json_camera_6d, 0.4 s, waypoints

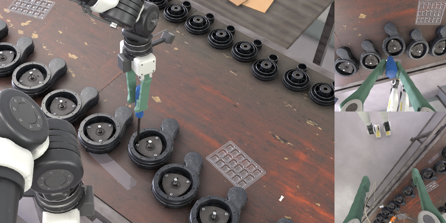R -155 217 904, -3 64 77, -12 -76 63, 124. L -74 -25 1392, -4 75 67, 50 59 -64, 23. Camera 1241, 3 -64 -77
{"right": {"position": [-0.155, 0.217, 0.904], "rotation": [-0.993, 0.072, -0.097, -0.117, -0.764, 0.635], "gripper": 0.124}, "left": {"position": [-0.074, -0.025, 1.392], "rotation": [0.867, -0.308, 0.393, 0.497, 0.591, -0.635], "gripper": 0.023}}

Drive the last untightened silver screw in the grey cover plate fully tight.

{"right": {"position": [-0.154, 0.216, 0.905], "rotation": [-0.993, 0.071, -0.097, -0.117, -0.764, 0.635], "gripper": 0.124}, "left": {"position": [-0.076, -0.025, 1.400], "rotation": [0.918, 0.294, -0.265, -0.393, 0.604, -0.694], "gripper": 0.000}}
